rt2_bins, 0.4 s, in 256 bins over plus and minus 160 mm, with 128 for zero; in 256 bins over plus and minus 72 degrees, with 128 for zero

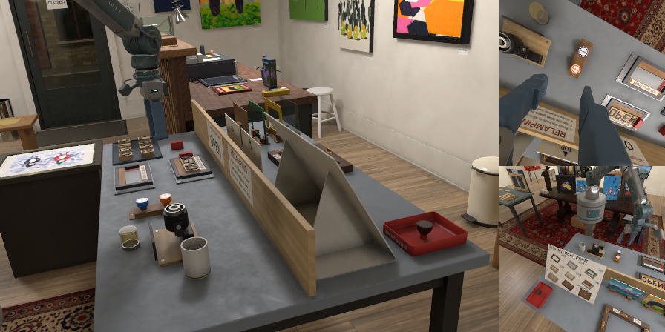R 702 161 230, 0 0 -100, 42 91 0, 56. Base. Camera -1 -817 559, 69 63 -36, 65 -76 -7

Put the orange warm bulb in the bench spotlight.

0 124 126 59 128 128 118 96 128 128 128
